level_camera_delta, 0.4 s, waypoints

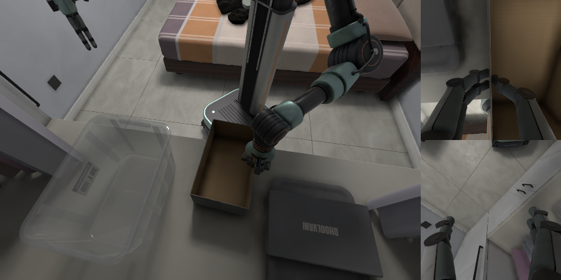R -501 417 729, 0 100 0, 57 0 -82, 126, tips 0 -75 146, 12 74 147, -12 74 147. L 136 632 269, 0 100 -1, -95 1 32, 0, tips 0 7 145, 12 -8 146, -12 -7 146. Camera 731, -3 86 51, 100 3 0

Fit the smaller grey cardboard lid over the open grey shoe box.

R500500500500500500500 L501500530500533500500t500486493i500511495m500510496
